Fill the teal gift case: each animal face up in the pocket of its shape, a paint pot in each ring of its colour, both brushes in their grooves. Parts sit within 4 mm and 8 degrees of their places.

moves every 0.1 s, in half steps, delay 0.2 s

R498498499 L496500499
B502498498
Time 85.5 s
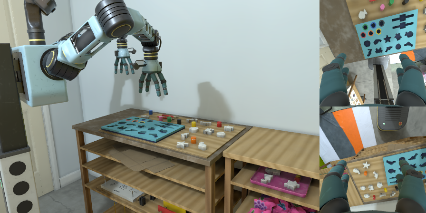C512 R490540511500600500437500578112t519434631i519566631m481566631r481434631e467473439 L447526610500600500563500422112t519566631i519434631m481434631r481566631e371482616

B506493492
L500498500 B512485483
R503502497 L505500498 B518477475
B523470467
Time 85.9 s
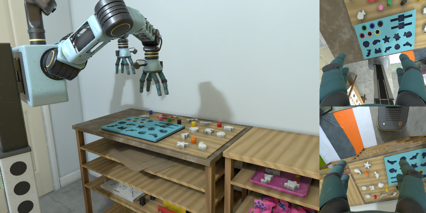C512 R495540506500600500440500580112t519434631i519566631m481566631r481434631e469473436 L455526606500600500560499420112t519566631i519434631m481434631r481566631e378482615

B527464461
B531459455
B534454450
B537450445
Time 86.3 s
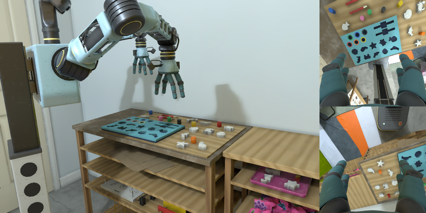C512 R513540487500600500449500586112t519434631i519566631m481566631r481434631e479473419 L483526591500600500551500414112t519566631i519434631m481434631r481566631e409482607

B539446442
B540445441
B540445441
B540446442
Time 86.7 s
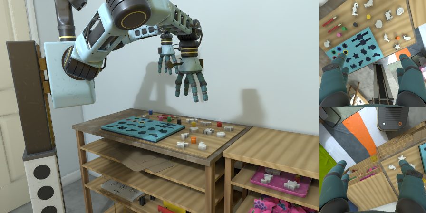C512 R533539454500600500464500593112t519434631i519566631m481566631r481434631e491474391 L522525561500600500536499407112t519566631i519434631m481434631r481566631e456482587

B538448444
B536452447
B534456453
B530458453
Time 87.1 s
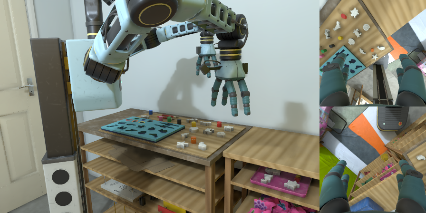C512 R552540419499600499481500598112t519434631i519566631m481566631r481434631e496475362 L559526527499600499520500402112t519566631i519434631m481434631r481566631e496481563

B526464460
B522472469
B517481478
B511488486
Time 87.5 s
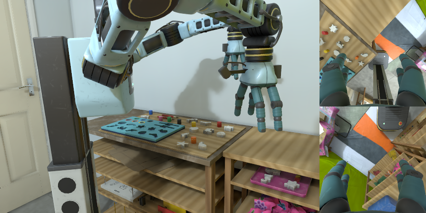C512 R558540387499600501493499600112t519434631i519566631m481566631r481434631e499473343 L579526493499600501507501400112t519566631i519434631m481434631r481566631e522482540

B504495494
hold
hold
hold
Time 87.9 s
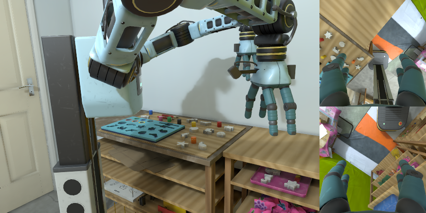C512 R558539383500600500496500600112t519434631i519566631m481566631r481434631e498474338 L582525488500600500504500400112t519566631i519434631m481434631r481566631e527482536

hold
hold
hold
hold
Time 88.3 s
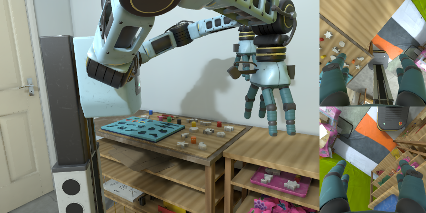C512 R559540383500600500496500600112t519434631i519566631m481566631r481434631e499474339 L583526488500600500504500400112t519566631i519434631m481434631r481566631e527482535

hold
hold
hold
hold
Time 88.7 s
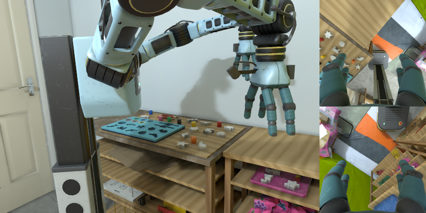C512 R559540383500600500496500600112t519434631i519566631m481566631r481434631e498474338 L582525488500600500504500400112t519566631i519434631m481434631r481566631e527482535

L503502503t500497500i500504500m500504500r500496500
L499506515500502500500t500488500i500512500m500512500r500488500
L496518541500506500500t500488500i500512500m500512500r500488500
L496536568500508500500t500489500i500511500m500511500r500489500
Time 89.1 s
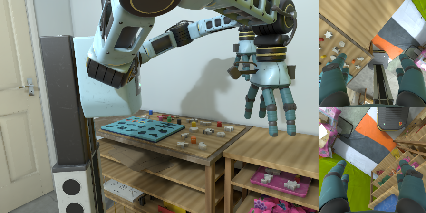C512 R559540383500600500496500600112t519434631i519566631m481566631r481434631e498474338 L582526490500600500504500400102t519559631i519441632m481441632r481560631e527482536

L493556595500512500500t500489500i500511500m500511500r500489500
L490570611500514500500t500489500i500511500m500511500r500489500
L487576618502514501500t500489500i500511500m500511500r500489500
L486578620501514503500t500489500i500511500m500511500r500489500
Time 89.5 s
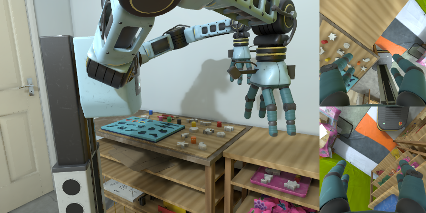C512 R559540383500600500496500600112t519434631i519566631m481566631r481434631e498474338 L580534505501600499497499400079t519547631i519452631m481452631r481548631e521487549

L487580618501514503500t500489500i500511500m500511500r500489500
L487580618502514501500t500489500i500511500m500511500r500489500e433536572
R503504497 L486580620502514501500t500488500i500512500m500512500r500488500e432528563
L486578622502514501500t500495500i500512500m500512500r500488500
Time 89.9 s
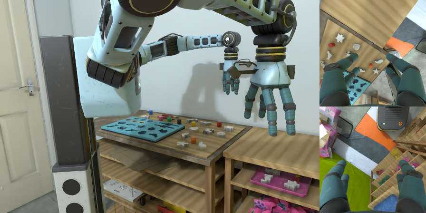C512 R559540383500600500496500600112t519434631i519566631m481566631r481434631e498474338 L576550531500600500487500401051t519532631i519465632m481465632r481535631e512494562

L486578620500514500500t500494500i500505500m500505500r500495500
L486578620500514500500t500496500i500506500m500506500r500494500
L486580620502514501500t500491498i500511497m500511497r500489497
L486578622502514501500t500498499i500503499m500503499r500497499
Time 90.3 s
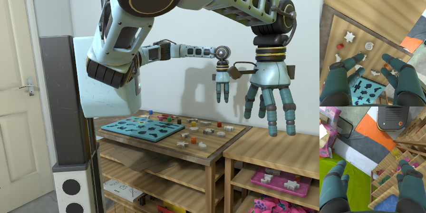C512 R559540383500600500496500600112t519434631i519566631m481566631r481434631e498474338 L573563551500600499479499402036t519526631i519473632m481473632r481527632e503500570

L486578620502514501500
L486578620503514499500t500503501i500497501m500497501r500503501
L486578620503514499500
L486578620503514499500
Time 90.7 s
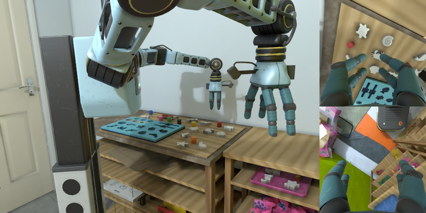C512 R559540383500600500496500600112t519434631i519566631m481566631r481434631e498474338 L570579576499600500469499405031t519524631i519477631m481477631r481523631e498505573

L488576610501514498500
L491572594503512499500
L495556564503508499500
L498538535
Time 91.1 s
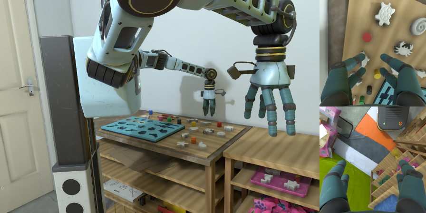C512 R559540383500600500496500600112t519434631i519566631m481566631r481434631e498474338 L567591594500600499462499408032t519524631i519476631m481476631r481524631e500511572

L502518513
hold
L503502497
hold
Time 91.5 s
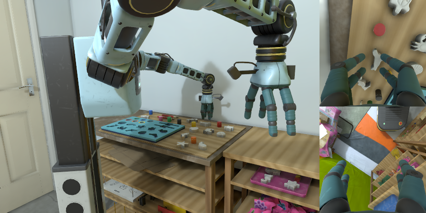C512 R559540383500600500496500600112t519434631i519566631m481566631r481434631e498474338 L566595599500600500460500408032t519524631i519476631m481476631r481524631e501514571

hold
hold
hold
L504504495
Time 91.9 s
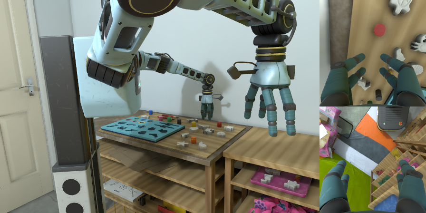C512 R559540383500600500496500600112t519434631i519566631m481566631r481434631e498474338 L566596599500600500460500408032t519524631i519476631m481476631r481524631e501514571

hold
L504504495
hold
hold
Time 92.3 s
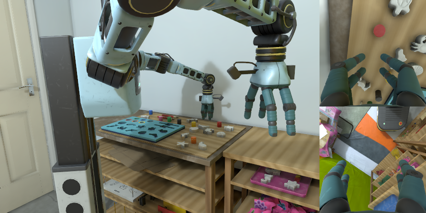C512 R559540383500600500496500600112t519434631i519566631m481566631r481434631e498474338 L567596599500600500460500408032t519524631i519476631m481476631r481524631e502514570

hold
L495500496500498500500t500494500i500505500m500505500r500495500
L486498493500494500500
L460496486500486500500i500505500m500505500r500495500e447476531
L437494480499476502500t500496499i500506499m500506499r500494499e419476538
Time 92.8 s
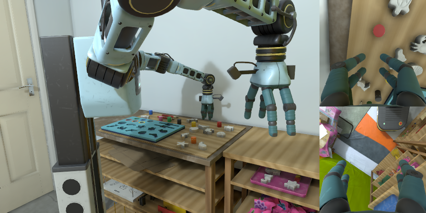C512 R559540383500600500496500600112t519434631i519566631m481566631r481434631e498474338 L566596598500600500462500408025t519520631i519479631m481479631r481521631e500513571

L417496476499468502500t500489496i500516494m500516494r500484494e402480540
L414498473497468501500t500499500i500501500m500501500r500499500
L434500477498474499500t500502501
L461502484499484502500
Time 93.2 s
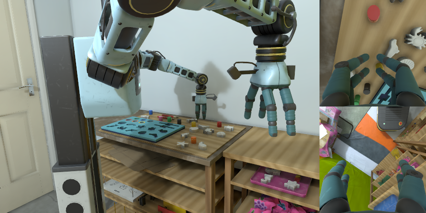C512 R558540383500600500496500600112t519434631i519566631m481566631r481434631e498474338 L550594594501600500480500402009t519514630i519488629m481488629r481512629e485509578

L484502492499492502500
hold
hold
hold
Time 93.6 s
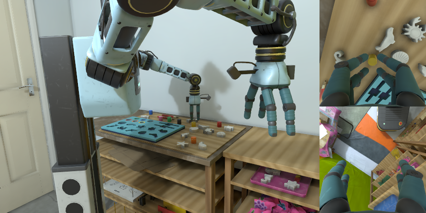C512 R559540383500600500496500600112t519434631i519566631m481566631r481434631e498474338 L547594593500600500485500401018t519517631i519483631m481483631r481517631e480509579

hold
hold
hold
L503502499
hold
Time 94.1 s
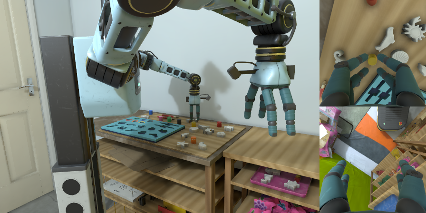C512 R559540383500600500496500600112t519434631i519566631m481566631r481434631e498474338 L547594593500600500485500401018t519517631i519483631m481483631r481517631e480509579

hold
L501502498
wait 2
L503502499500504500500
L501502498500508500500
L501502498500520500500
L499502497500532500500
